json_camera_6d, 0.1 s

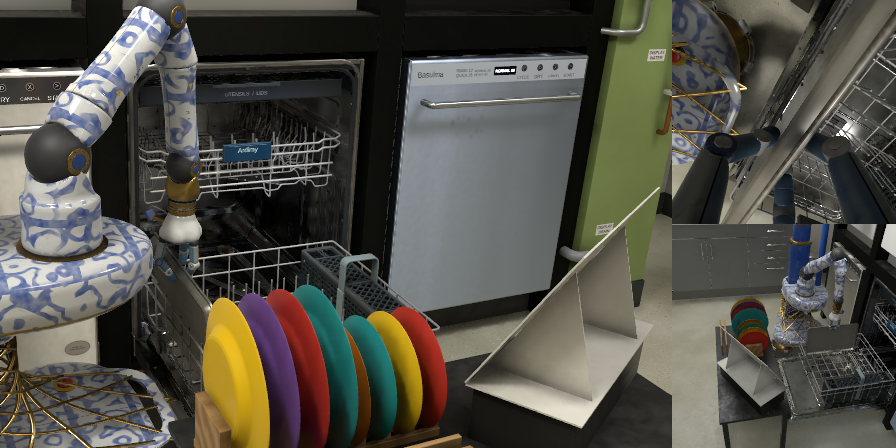R -342 113 1903, -10 93 35, 89 -7 45, 1, tips 0 -13 145, 5 3 144, -6 3 144. Base. Camera 1264, 6 -93 -36
{"arm": {"position": [-0.342, 0.113, 1.903], "rotation": [-0.442, -0.354, 0.824, 0.891, -0.069, 0.449], "gripper": 0.001, "thumb": [0.000, -0.013, 0.145], "index": [0.005, 0.003, 0.144], "middle": [-0.006, 0.003, 0.144]}, "base": [0.000, 0.000, 0.000]}

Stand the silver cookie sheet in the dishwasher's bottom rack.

{"arm": {"position": [-0.342, 0.112, 1.902], "rotation": [-0.442, -0.353, 0.825, 0.891, -0.069, 0.448], "gripper": 0.055, "thumb": [0.000, -0.037, 0.146], "index": [0.032, 0.019, 0.146], "middle": [-0.033, 0.019, 0.146]}, "base": [0.000, 0.000, 0.000]}
